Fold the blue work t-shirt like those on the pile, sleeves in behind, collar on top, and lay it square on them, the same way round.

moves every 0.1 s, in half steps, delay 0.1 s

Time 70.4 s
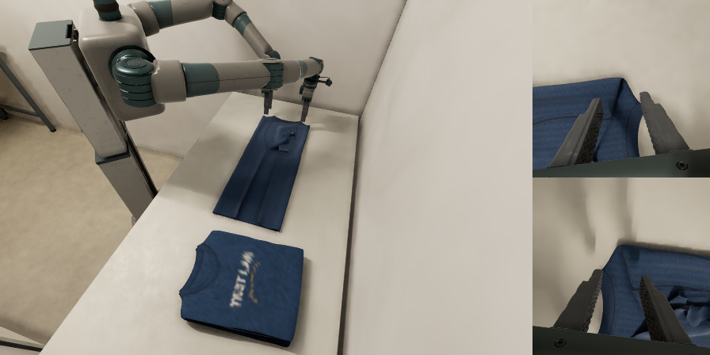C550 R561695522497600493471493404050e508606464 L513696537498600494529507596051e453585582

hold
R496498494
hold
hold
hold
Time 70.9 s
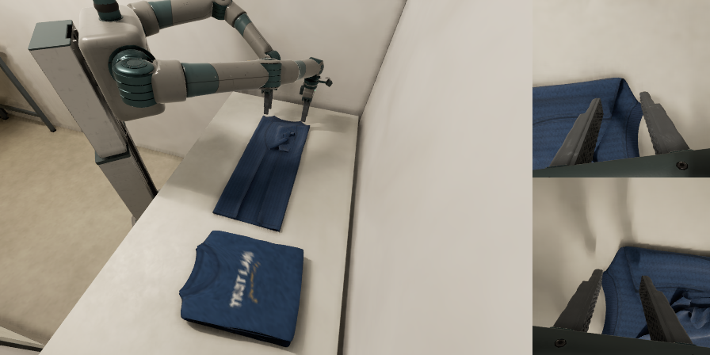C550 R561696523497600494471493405050e507607465 L513696537498600493529507596051e453585583

hold
hold
R493496497
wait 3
R496504494498500499500 L498506499
R497512492499500497500 L497512496
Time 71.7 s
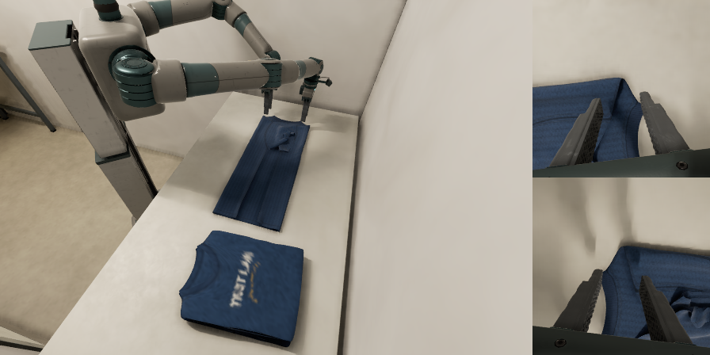C550 R561695523498600493471493405050e507607465 L513696537498600493529507596051e453585583

R497520492497498496500 L497520496
R500524491498500495500 L497524497497500501500
R502528492496500494500 L497530496
R502532490497500492500 L495532496
R500532491496500494500 L497532496497500501500
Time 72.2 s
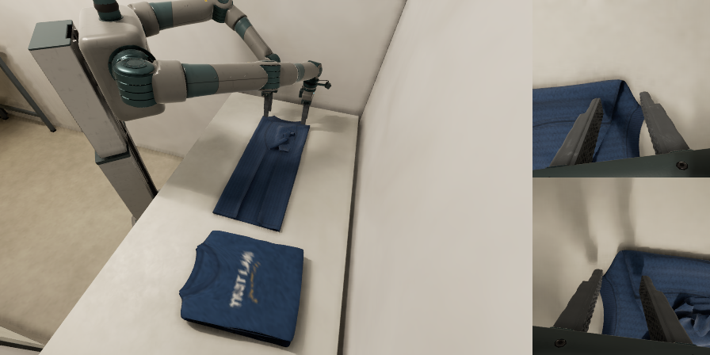C550 R562701522500600491470492405050e505611467 L512701537497600492529508595051e453590582

R500530491496500494500 L497530497e503528493
R500524491496500494500 L498526495e503526493
R497520492 L497520496498500499500e503520495
R497510492 Le502514496
hold
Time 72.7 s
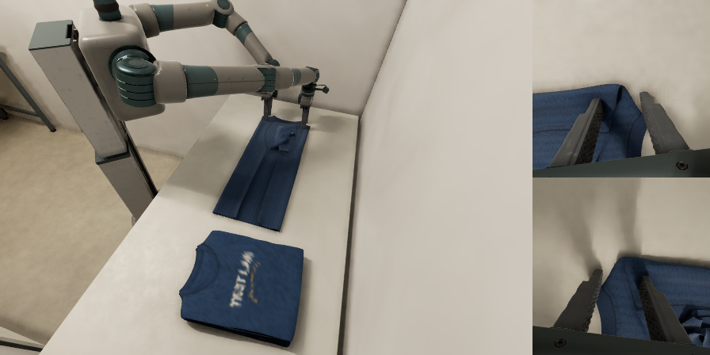C550 R563707521504599489470491405050e503614470 L512707536497600491529510595051e454594581

R495504491 L498504495
R493504486499500497491 L497504492499500502493
R492504483 L494504489
R491504481498500499490 L493504486499500502491
R491504481 L494504484500500500500
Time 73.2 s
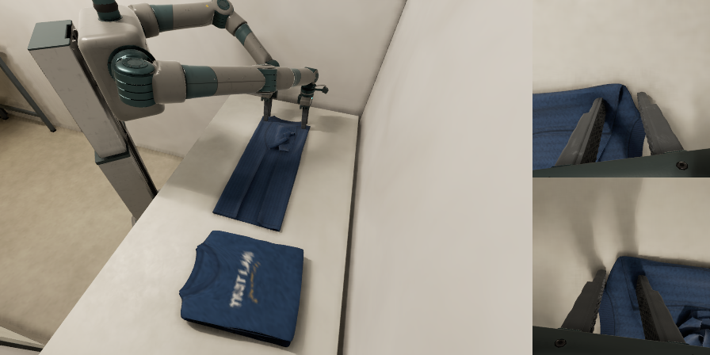C550 R563707521506599489470491405041e505613467 L512707536497600491528510595044e454594581

R491504481499500502492 L494504484500500500490
R490504480 L494502484498500499490
R491504481500500500493 L493504486500500500493
R492504483 L494504489
R493504486500500500493 L494504489500500500493
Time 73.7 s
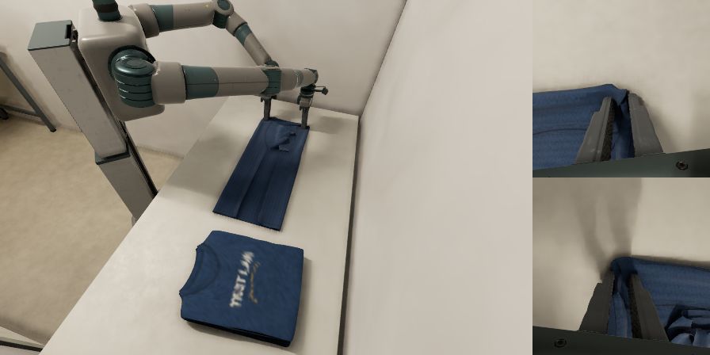C550 R562707518505599489470491405020e508612462 L512707533497600490528510595020e454594580

R493504486 L494504489
R495506487 L494504489
hold
hold
hold
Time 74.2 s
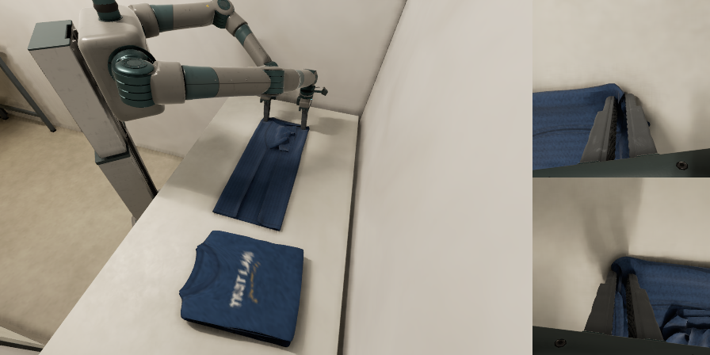C550 R561707516505599489470491405014e510610459 L511707532497599490528510595013e455593580

R496506494500500500494 L496504498500500500495
hold
R495506496
hold
hold
hold
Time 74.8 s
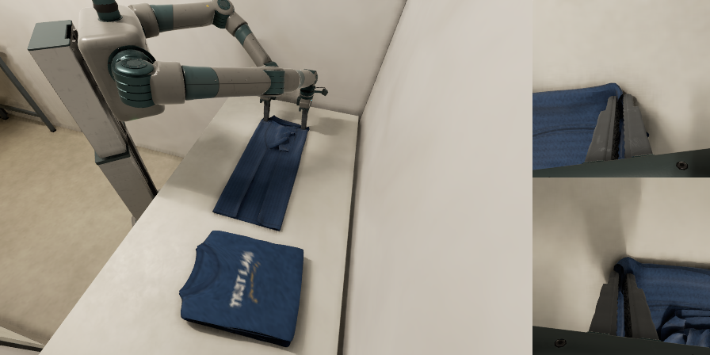C550 R561706516505599489470491405008e510610458 L511707531498599490528510595007e455593580

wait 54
R494496493 L495494496502500501500
R492486488502500501500 L495484491
R492474483 L493472486
R492464479504500502500 L493462481503500499500
R491454476 L490456478504500500495e506464487
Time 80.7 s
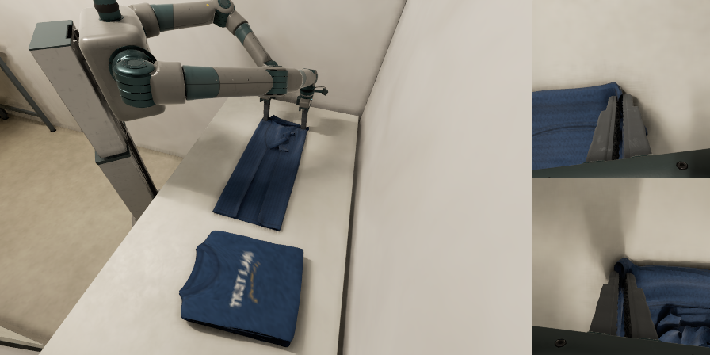C550 R561704514505599490470492405008e512608455 L511704530497600491528510595006e455592580

R488452473503500504500 L490452473505500498500
R488448470504500502500 L490448469
R488446464504500502500 L487446465504500500500
R486440458504500502500 L486442458504500500500
R483438450504500502500 L484438453504500500500
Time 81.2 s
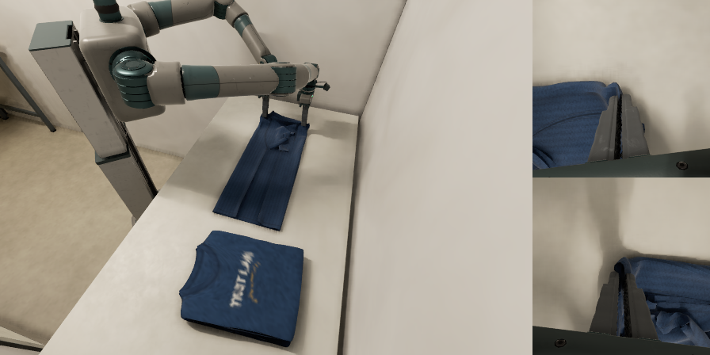C550 R559694508504600492471494405008e517600443 L509694524498600494528506596004e456583577

R481434445504500500500e519448425 L483436446504500500500e513452468
R480434440504500500500e516446419 L481434441505500498500e509468476
R479432435506500501500 L478434434e516450457
R478434433 L476434434505500498500
R477434430504500500500 L478434433
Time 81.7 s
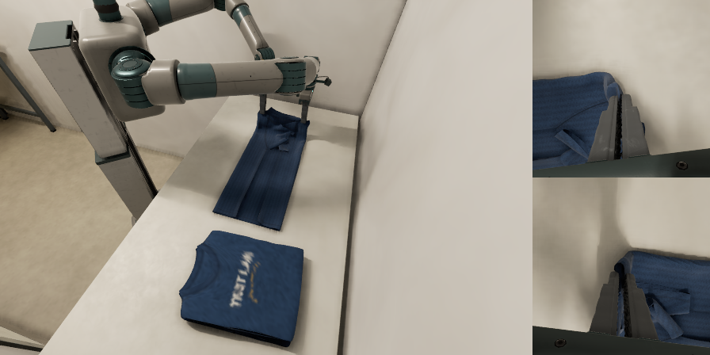C550 R556681496505600496471498404008e521588425 L505681512499600498528502596004e458573572

R476438429504500500500 L476438429504500500500
R477440430506500501500 L477440430506500501500
R477442432506500501500 L477444432507500499500
R478446433506500501500 L478448433507500499500e511458439
R478450434507500499500 L478450434508500497500
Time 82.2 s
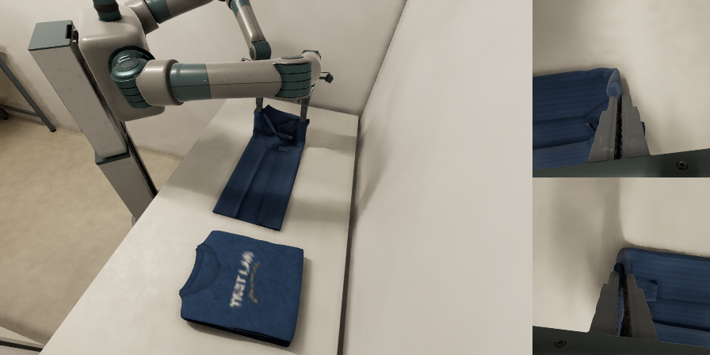C550 R551668481506600501471502404008e521579405 L501668497500600502528498596004e460561560

R479454437507500499500 L479454437
R478456439507500499500 L478456439505500498500
R480460442506500501500 L480460442505500498500
R481464445506500501500 L481464447505500498500
R483468450504500500500 L483468450505500498500
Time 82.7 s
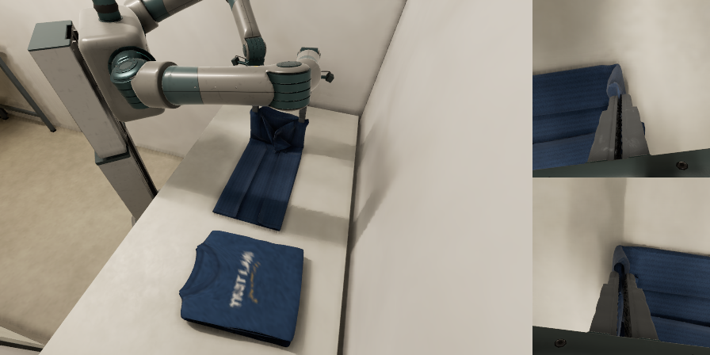C550 R547659468506600506471508405008e518574386 L497659484502600507528493596004e462553548

R484472453504500500500 L484472455504500500500
R484476459504498500500 L486476458504500500500
R486480465 L487480465
R490486478503500499500 L490488478503500499500
hold
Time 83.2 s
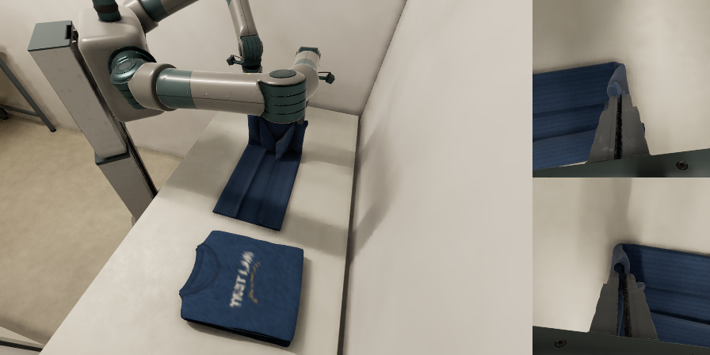C550 R545654459507599510471511405008e514573374 L495654475502599510528490595004e462549538

R496496498500500500500 L495496497
hold
hold
hold
hold
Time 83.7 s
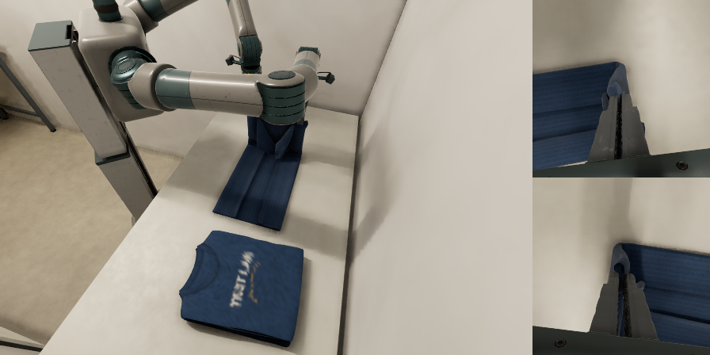C550 R545654458507599510471511405008e513573372 L494654474503599510528489595004e462548537

hold
R498498504 L496500503
R499498506 L497500505
hold
L497498503
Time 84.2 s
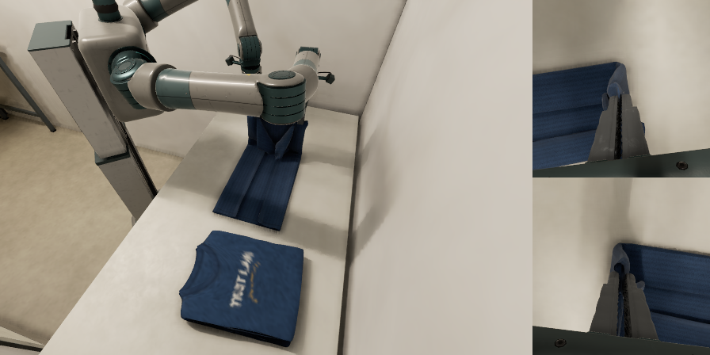C550 R545654458507599510471511405008e513573372 L494654474503599510528489595004e462548537

hold
hold
L496498503
R497498505 L497498505 B500500499
R497498512 L496498509 B500499497
R498498519500498500500 L496498514500498500500e497496505 B499498495
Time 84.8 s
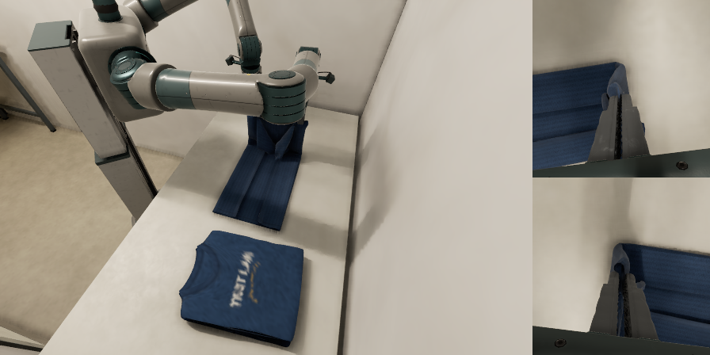C550 R545654459507599510471511405008e513573372 L494654474503599510528489595004e462548537

R498496523500496500500 L496498518 B499498494
R497496530e510492531 L494498523500496500500 B499498492
R496496538501494498500 L493498530501494498500 B498497490
R497498547501494498500 L495498537501494498500 B498497488
R496498549501494498500 L494498539500494500500 B498496487
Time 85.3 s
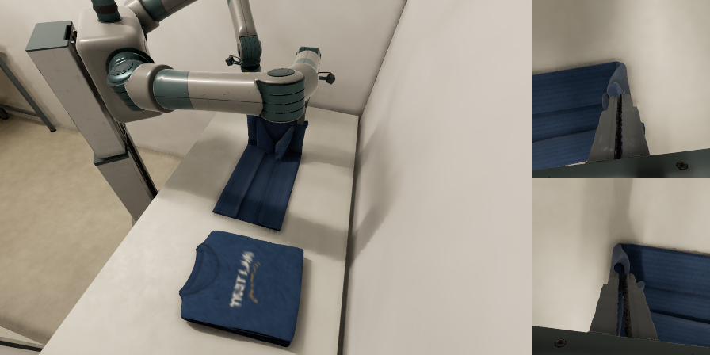C550 R545654458507599510471511405008e512572372 L494654474503599510529489595004e463547537

R496498555500492500500 L493498543500492500500 B498496485
R497498561500492500500 L494498547500492500500 B497495484
R497498568500492500500 L493498551502490501500 B497495483
R496496573501490498500 L491496557502490501500 B497495482
R495496577501490498500 L491498560500490500500e488494545 B497495480
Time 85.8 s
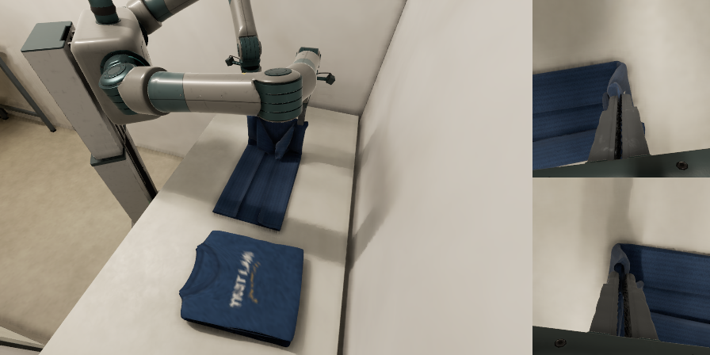C550 R545654457507599510470511405008e511572372 L494654473503599510529489595004e465546536

R497498582501490498500 L490498564500490500500 B497494479
R497498585500490500500 L491498565500490500500 B497494479
R498498587500488500500 L490498566502488501500 B497493478
R496498591500488500500 L490498570500488500500 B497493477
R495498592501488498500 L488498571500488500500 B496493476
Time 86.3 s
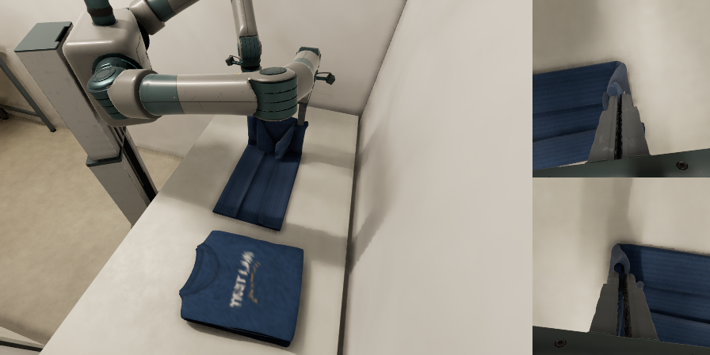C550 R545654457507599509470511405008e509572373 L494654473503599510529489595004e468544536

R496498594501488498500e516502589 L489498574500488500500e479494558 B496493476
R495496598500486498500 L488498575502488500500 B496493476
R497496598502486498500 L490498574502486500500 B496493475
R496498597502488500500 L489498575502486500500 B496493475
R496498597502488500500 L490498575500486500500 B496493476
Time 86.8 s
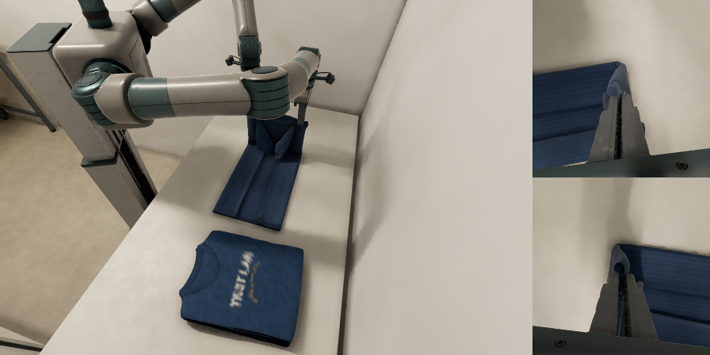C550 R545654457507599510471511405008e504572375 L494654473503599510529489595004e471542536

R496498597500488500500 L490498575500488500500 B496493476
R496498596500488498500 L489498573500488500500e477498559 B496493476
R494496594500488498500 L489498571502488500500 B497494476
R496496590500488498500 L490498569502488500500 B497494477
R496498588500488498500 L490498567502488500500 B497494477
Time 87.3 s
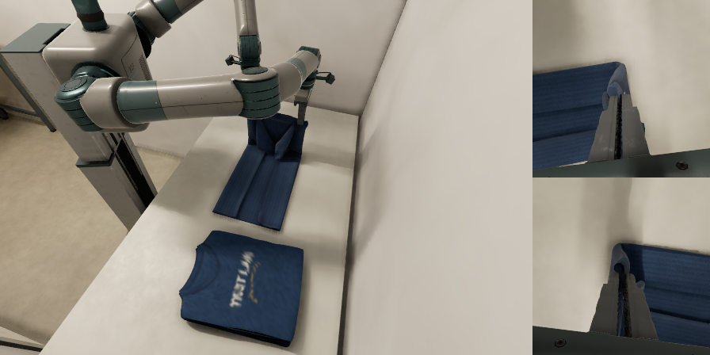C550 R545654458507599510471511405008e499574378 L494654474503599510529489595004e473541536

R498498586500488498500 L491498566500488500500 B496493478
R495498582502488498500 L491498562500490500500 B497494479
R495498576502490500500 L490498560500490500500e478500549 B497494481
R496498572500490500500 L493498556502490500500 B497495482
R497498568500492500500 L493498552502490500500 B497495483
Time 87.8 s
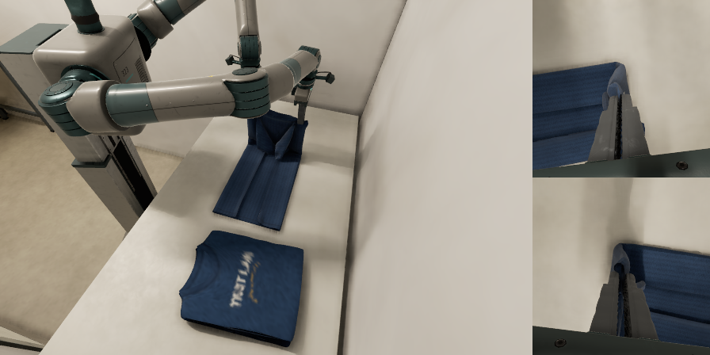C550 R545654459507599510471512405008e493576381 L494654474503599510528490595004e474541537

R498496564500492498500 L492498546502492500500 B498496484
R497498558500492498500 L493498542500492500500 B498496486
R497498552500492498500 L493498540500494500500 B498496487
R498498544 L493498536500494500500 B498496488
R498496536502494498500 L493498528 B498497490
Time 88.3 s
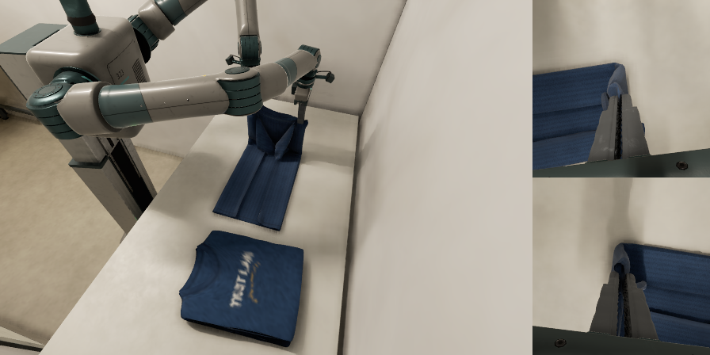C550 R545654460507599509472511405008e489578385 L494654475502599510528490595004e474541538

R496498530 L495498522502496500500 B499498492
R498498524 L495498518502496500500 B499499494
R497498520500498500500 L497498514 B499499496
R497498512500498500500 L497498510500498500500 B500499497
hold
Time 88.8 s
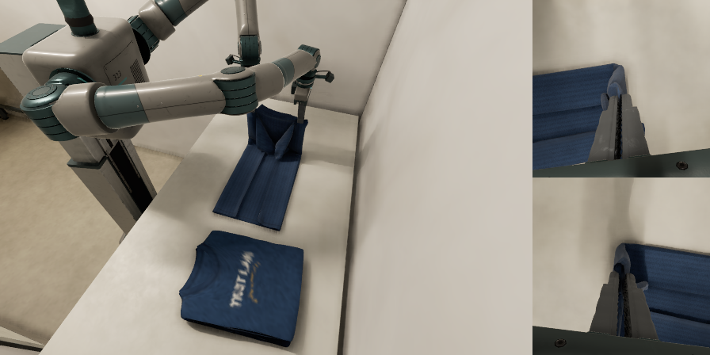C550 R545654461507599510472512405008e486579388 L494654476502599511528489595004e474542538

R498498498
R498498498
hold
hold
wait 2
R498498496
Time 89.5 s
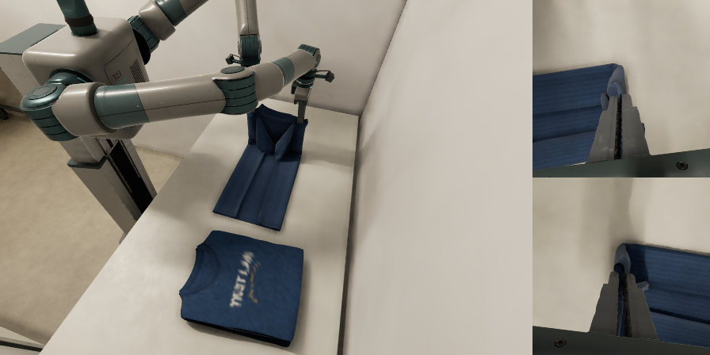C550 R545654461507599510472512405008e486579388 L494654476502599510528490596004e474542539

R495490492 L495490492e504506500
R493476485 L493476485e506512502
R490462477502500502500 L490462475502500500500e506508498
R490454469 L488454469
R487450463 L487452463
R487448461502500502500 L487450459502500500500
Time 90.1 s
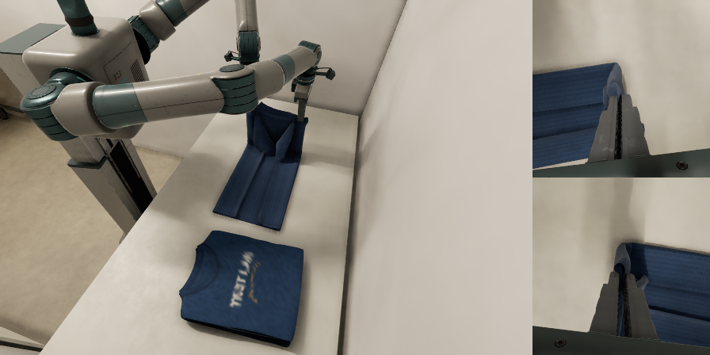C550 R544649458506599511472512405008e486576384 L493649473503599511528489595004e475542539

R484452455502500502500 L484454455
R484456453504500504500 L482456451504500498500
R482462447 L482464447
R482470443 L482470443
R479482439502500502500 L479482439504500500500e513482433
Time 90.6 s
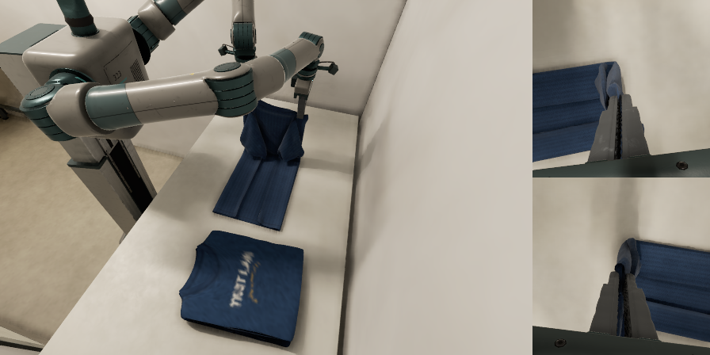C550 R541640449505599513472514405008e485570373 L490640464504599512528487595004e475536531

R479494435504500502500 L479496433e518488424
R477510432 L476512428504500500500e523496414
R476526424 L476528424e529508409
R474542420502498500500 L474540420502500500500
R474552418504498500500 L474552418502500498500
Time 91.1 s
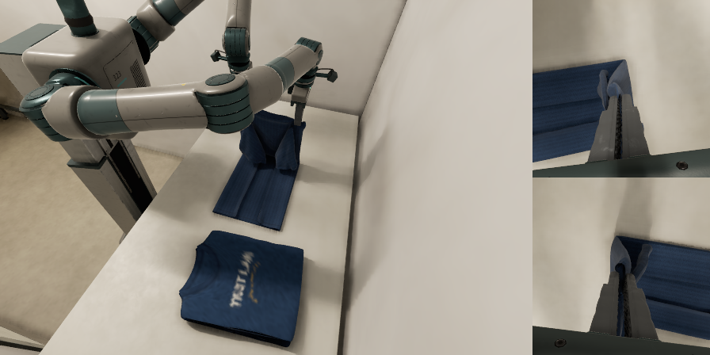C550 R537640435505599515471515405008e483570357 L486640450504599515527485595004e478533515

R473560416 L473558416502500498500
R471562416504500500500 L473562416502500498500
R471564416 L473564416502500500500e524544392
R474564418 L472566418e518544392
R474568418 L472568418
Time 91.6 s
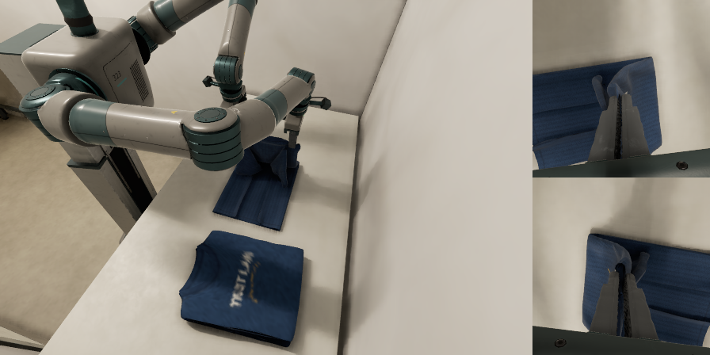C550 R532652418505598517472518406008e479576337 L481652432504598517527482595004e484539492

R474570420 L474570420
R472574420 L474572422
R474572424 L474574424
R474572426 L476572426
R477568432 L477570432
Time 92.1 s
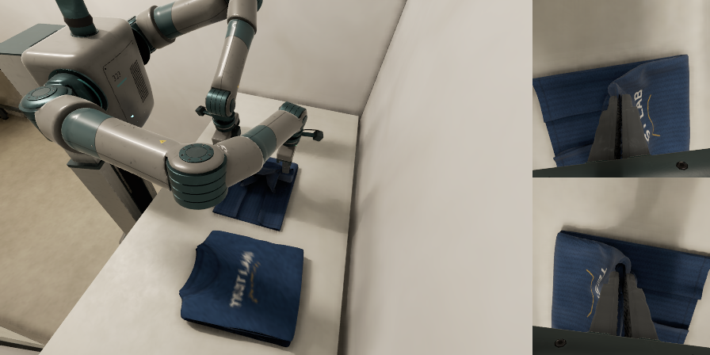C550 R527668400505598517472518406008e473585322 L476667415504598518527482594004e486551471

R477566434e473532458 L479566435e507584439
R479562439 L477564438e515604457
R479562441 L479560441e515612467
R482558445 L482558445e512612471
R484554449 L484554451e504596470
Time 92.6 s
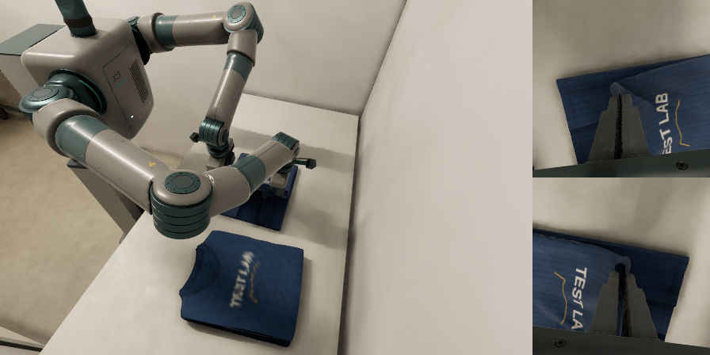C550 R523682386505598517472518406008e466592312 L472682401504598518527482594004e488569457

R485548457 L483548457e500588474
R487540463498500500500 L485542465498500498500e498580480
R488534471 L488536471e499570488
R490530475496500500500 L490530477496500500500
R492526479496500500500 L492526479496500500500
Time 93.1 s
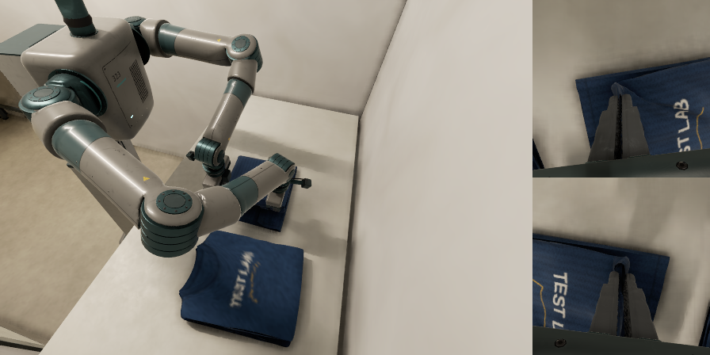C550 R520692377505598517472518406008e462597307 L469692392504598517527482595004e488587452

R493522483496500500500 L493522483496500500500
R493518487 L493520487e498534496
R493514490496500500500 L495516488496500500500e500538504
R495512492 L495514492e503540510
R498508496 L498508496e500530504
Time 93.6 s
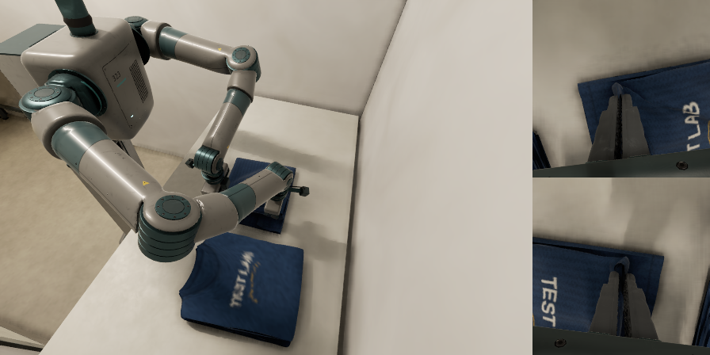C550 R519698373504599515472515405008e461599306 L467698387504599515527485595004e487594451

Le500522504
hold
hold
hold
R498498498498500500500 L498500502498500500500
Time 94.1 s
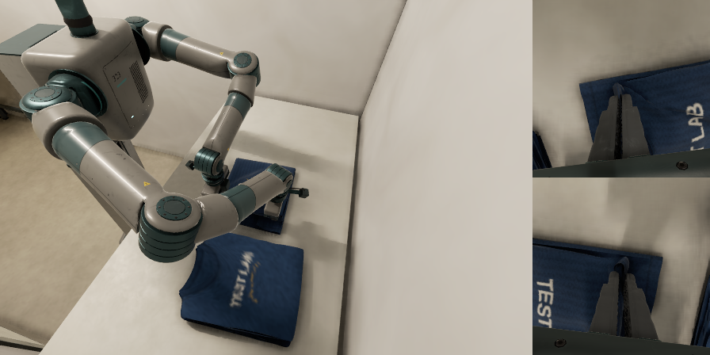C550 R518699372504599514472514405008e461600306 L467699387504599514527486595004e488598452

R496500494
R495502490496500502500 L498502502496500500500
R495502486496500502500 L498504502496500502500
R495504484494500502500 L498504502494500502500
R493504483494500500500 L498504504494500502500
